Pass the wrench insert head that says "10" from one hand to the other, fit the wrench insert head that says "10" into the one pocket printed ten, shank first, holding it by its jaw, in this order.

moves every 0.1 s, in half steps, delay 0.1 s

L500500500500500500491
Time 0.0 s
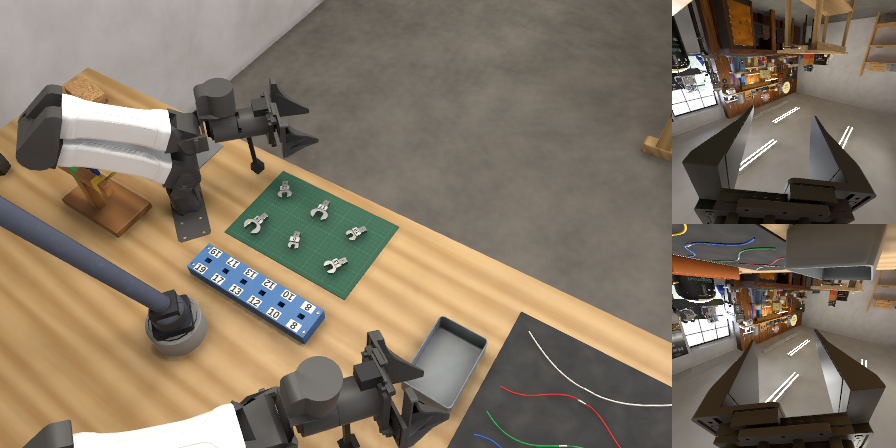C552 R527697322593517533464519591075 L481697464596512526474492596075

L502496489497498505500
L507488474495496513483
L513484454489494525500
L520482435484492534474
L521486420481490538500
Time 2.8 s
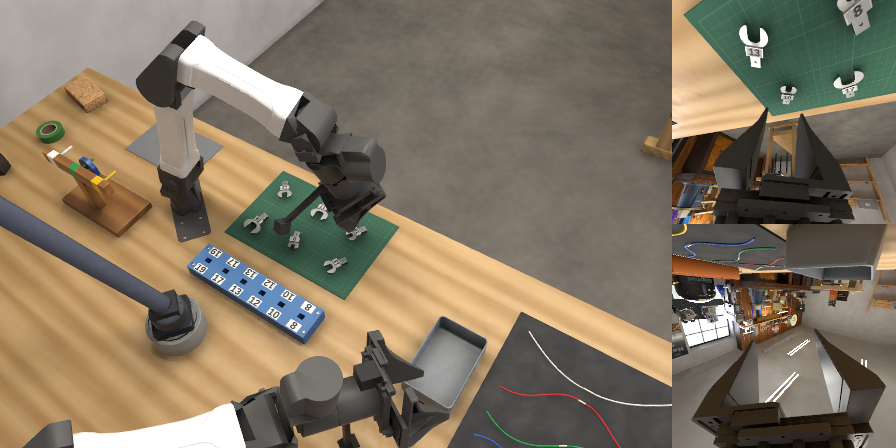C552 R527697322593517533464519591075 L496711412531594516453501588040

L515554522495488505500
L514552518495492505500
L513548514
L510542510498500502500
L507534507
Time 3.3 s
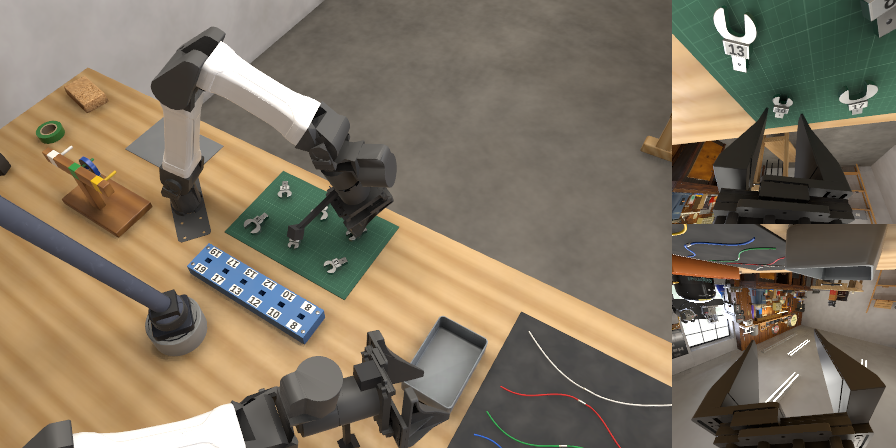C552 R527697322593517533464519591075 L498721416526595515447501585040

L505524505
L503516504
L500510502
hold
L498508500500500500460
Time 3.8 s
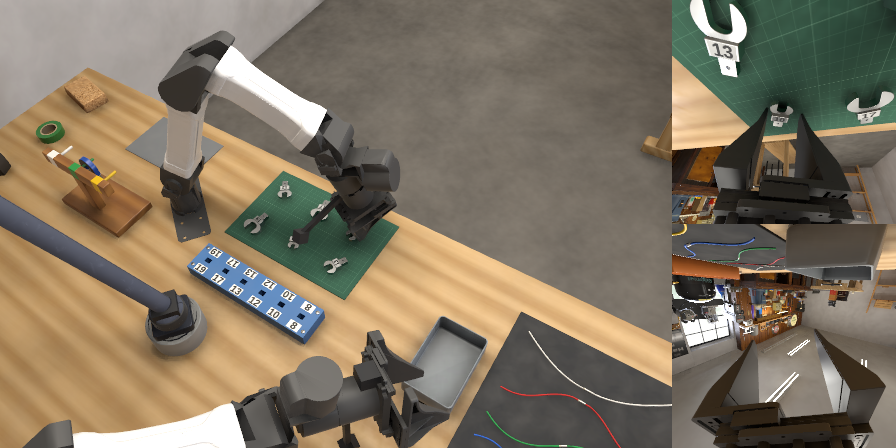C552 R527697322593517533464519591075 L500725416526595515447501585040

hold
hold
hold
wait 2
R493482505498496500490 L493486504499500504500
R482464514496492499479 L492462502495498505500
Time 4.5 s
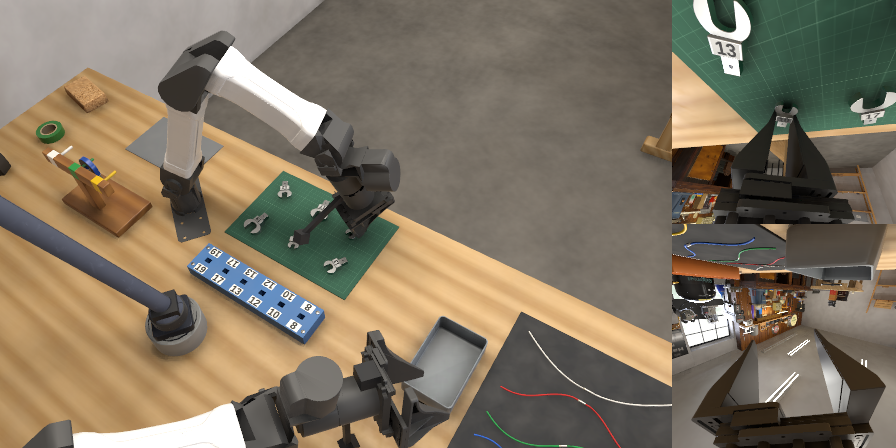C552 R527697322593517533464519591073 L500725416527595515447502585019

R460446526491484496500 L493438493481494506500
R442440538485478495490 L496422482466490503500
R429446545481472496500 L496420468456488503500
R424454548480470494500 L489428455454486503500
R422466546480470494500 L482442442452486505500
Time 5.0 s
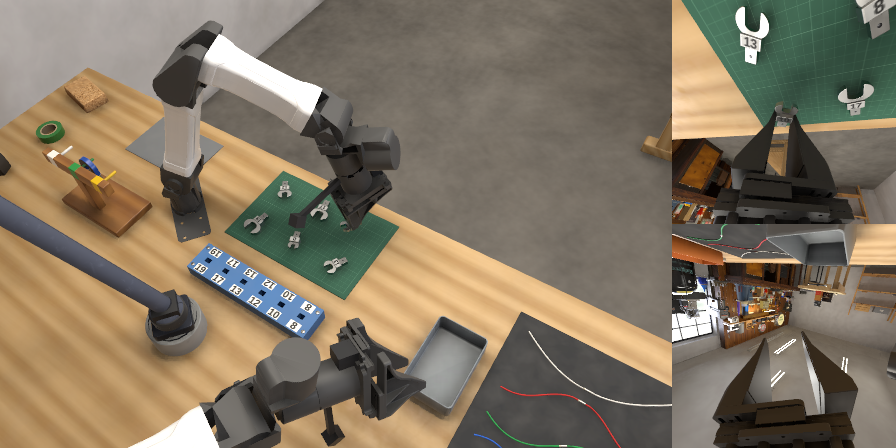C552 R518687328588518543453526584044 L498715414522598501443512581019

R420474549480470494500 L479454435452486505500
R422480548480470494500 L478462429452486505500
R420486549480468494500 L473468428452484505500
R422492548480470494500 L473470428453484507500
R422494548480470494500 L473470424452486505500
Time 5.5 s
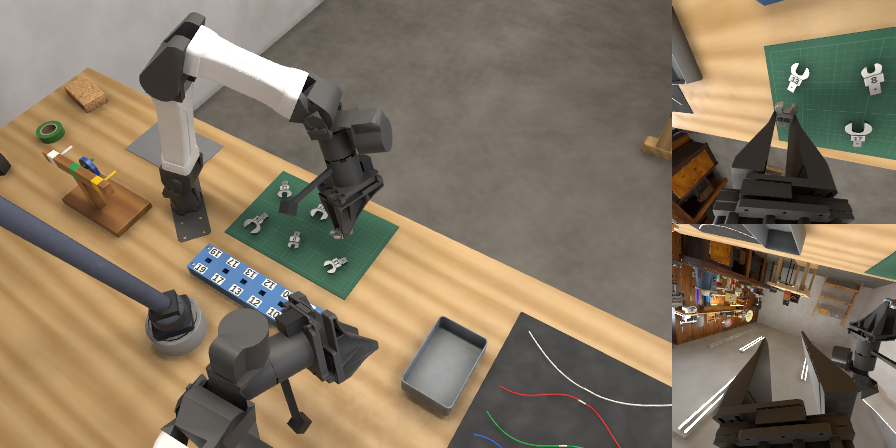C552 R501683339577523560437540566044 L493706401518593469434535566019

R420498551480470494500 L472470422452488505500
R420500551480468494500 L472470422452488505500
R420504551478468494500 L473470424452486505500
R423508554478468494500 L473470426452486505500
R436518556481470496500 L472472430455488507500
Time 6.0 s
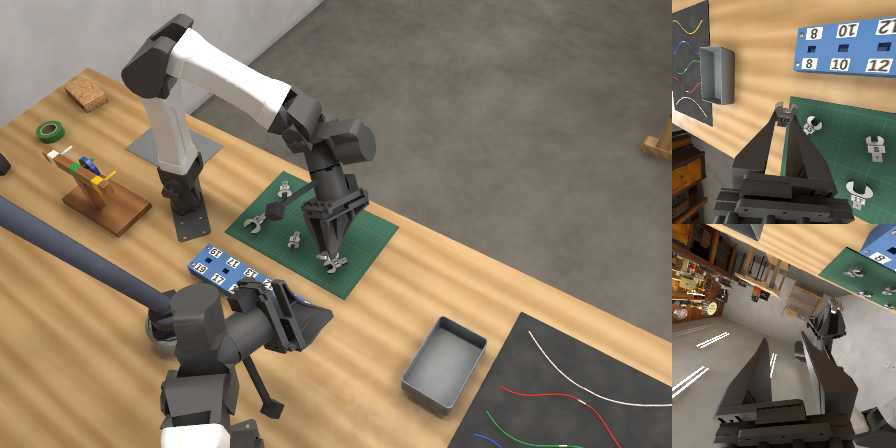C552 R484683350563530572426551544044 L487701385518579441425550544019

R452528555483474497500 L475474438460490506500
R473528546487478498500 L482478451468492504500
R489526537491484498500 L487482464476494501500
R498522521 L491486477484496499500
R502516510
